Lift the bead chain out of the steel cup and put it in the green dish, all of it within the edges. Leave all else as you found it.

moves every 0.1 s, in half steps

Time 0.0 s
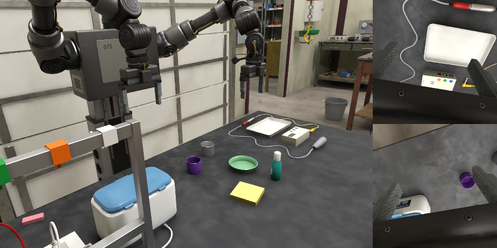C522 R462565452500600500576500564110e409461438 L566578520500600500576500565110e559485577

R500500500500500500460
R509502504500500500460
R523508509500500500460
R546516518500500500460
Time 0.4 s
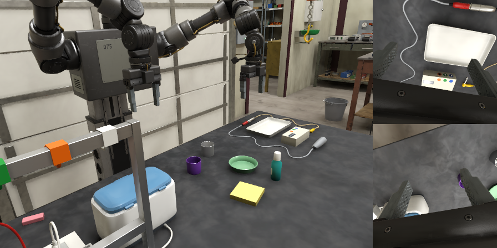C522 R465566453500600500576500565068e411462439 L566577520500600500576500565110e559485577

R570524526500500500460
R591528534500500500460
R601532538500500500460
R604534540
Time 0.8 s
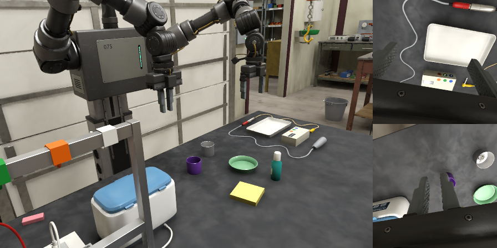C522 R483571459499600500576500564011e426468445 L567578520500600500576500565110e558485577

R604538540
R602544539
R599554537
R590566533
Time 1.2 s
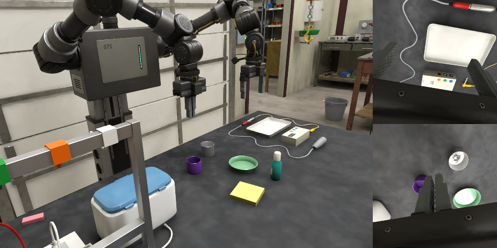C522 R503581467499600500576500564004e444479455 L566578520500600500576500565110e558485577

R581578528
R559584520
R541584515
R521570505
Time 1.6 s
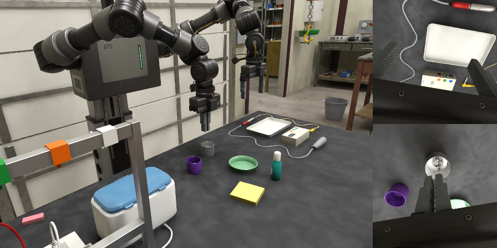C522 R514597471499600500576500564004e456495463 L567578520500600500576500565110e558485577

R509550501
R501530498
hold
hold
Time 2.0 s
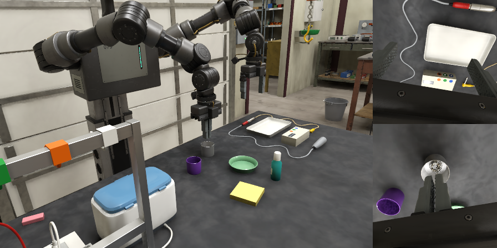C522 R514602471500600500576500564004e458500464 L566578520500600500576500565110e558485577

hold
R500512500
R501526498
R500546500
R501554498e507546493
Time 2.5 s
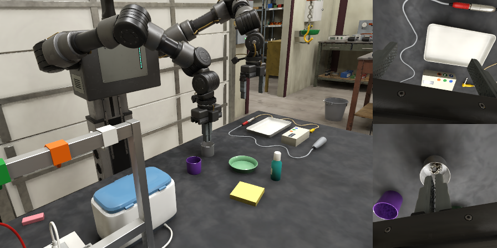C522 R514607471500600500576500564004e459504464 L566578520500600500576500565110e558485577

R500554500e507550493
R500544500e505542494
R497530500
R497516500498500499505
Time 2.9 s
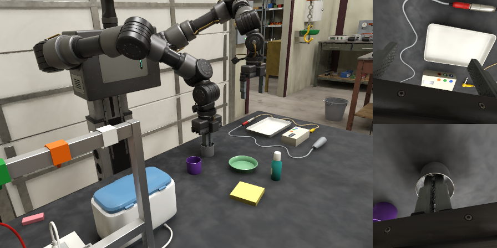C522 R514616471500600500577500564004e460512463 L567578520500600500576500565110e558485577

R499508502
hold
L500500500
hold
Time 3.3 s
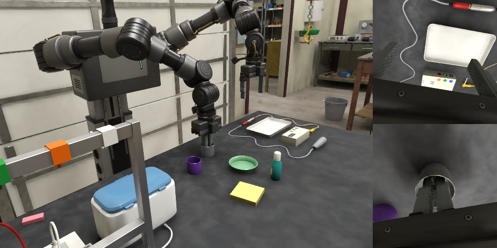C522 R514616471500600500577500564007e460512463 L566578520500600500576500565110e558485577

R500502500
hold
hold
R498504499
hold
R497506500
hold
R497506500
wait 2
R498508499
R498508499500500500497
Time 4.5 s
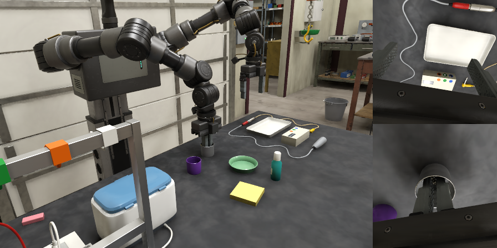C522 R514617471500600500577500564007e460513463 L566578520500600500576500565110e558485577

hold
hold
hold
R497506500502500501497
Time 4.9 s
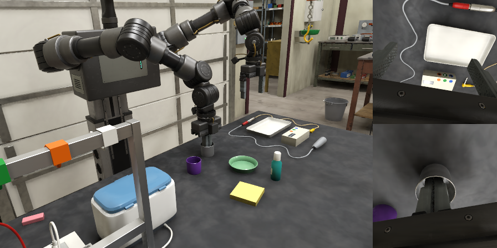C522 R514617471501600499577500564001e460513463 L566578520500600500576500565110e558485577

hold
R500504500
R500490500
R500472500
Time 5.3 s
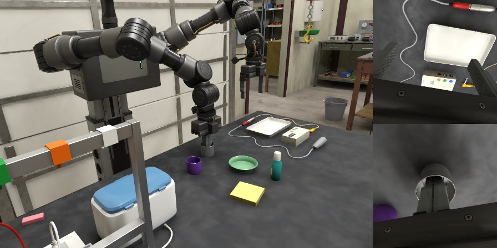C522 R514616471500600500576500564000e460513463 L566578520500600500576500565110e558485577

R500444500
R500420500
R500398500498500499500
R498386499498500496500
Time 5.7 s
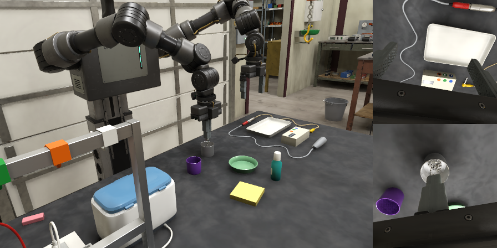C522 R514600471501600499576500564000e458502463 L566578520500600500576500565110e558485577

R497380500498500489500
R499378502496500482500
R500378500494500478500
R500380500494500478500
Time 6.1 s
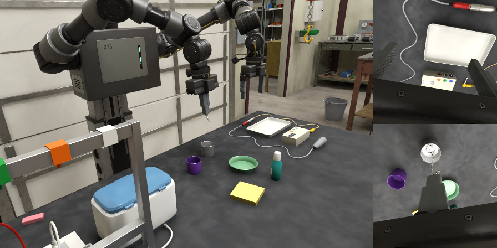C522 R514576471513599496576492565000e449483460 L566578520500600500576500565110e558485577

R498380499495500476500
R500382500495500476500
R500388500495500479500
R500400500496500482500
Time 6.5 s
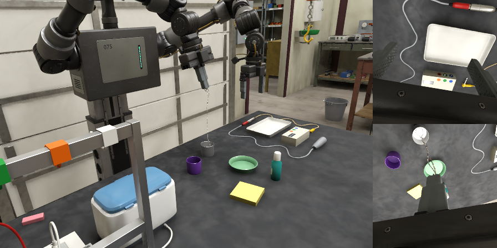C522 R514553471528596492574483565000e438468459 L566578520500600500576500565110e558485577

R499424502498500486500
R500450500497500490500
R500476500
hold
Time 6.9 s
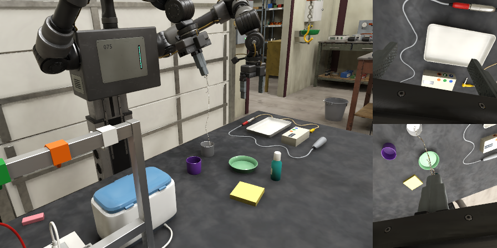C522 R514544471534594491573480565000e432462460 L566578520500600500576500565110e558485577

hold
hold
R498500499
hold
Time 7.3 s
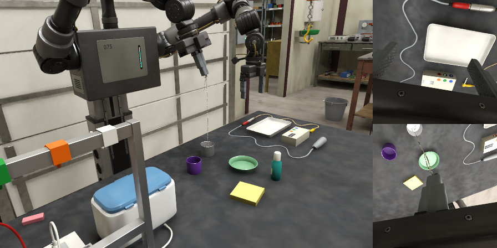C522 R514544471534594491573480565000e432462460 L566578520500600500576500565110e558485577

hold
R498500499
hold
hold
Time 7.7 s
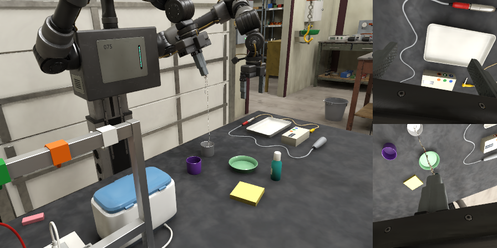C522 R514544471533594491573480565000e432462460 L567578520500600500576500565110e558485577

hold
hold
hold
hold
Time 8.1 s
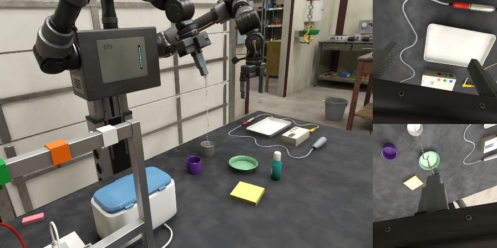C522 R514544471533594491573480565000e432462460 L566578520500600500576500565110e558485577

hold
hold
hold
hold
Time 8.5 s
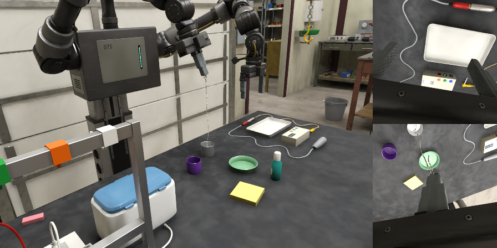C522 R514544471533594491573480565000e432462460 L566578520500600500576500565110e558485577

hold
hold
hold
hold
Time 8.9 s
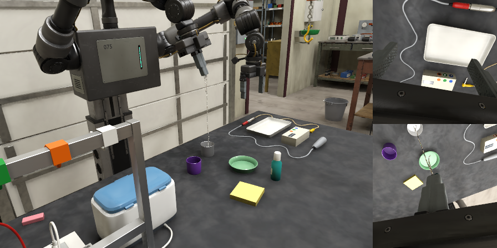C522 R514544471533594491573480565000e432462460 L566578520500600500576500565110e558485577

hold
hold
hold
hold
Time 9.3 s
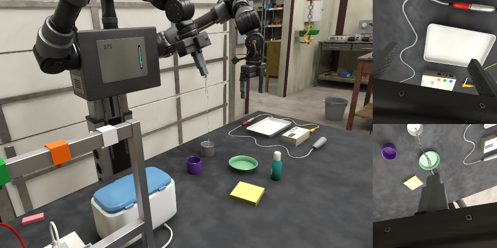C522 R514544471533594491573480565000e432462460 L566578520500600500576500565110e558485577

hold
hold
hold
hold
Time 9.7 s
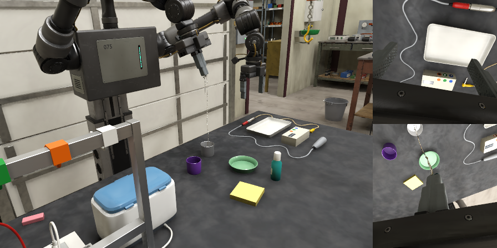C522 R514544471533594491573480565000e432462460 L566578520500600500576500565110e558485577

hold
hold
hold
hold
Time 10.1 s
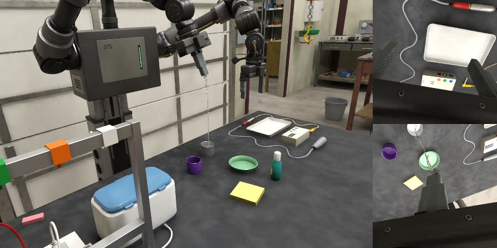C522 R514544471533594491573480565000e432462460 L566578520500600500576500565110e558485577

hold
hold
hold
hold
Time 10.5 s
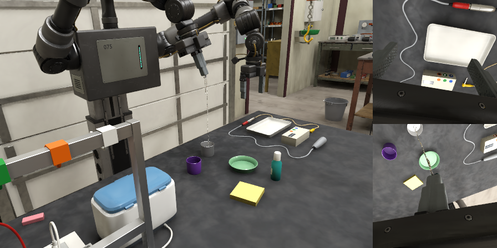C522 R514544471533594491573480565000e432462460 L566578520500600500576500565110e558485577

hold
hold
hold
hold
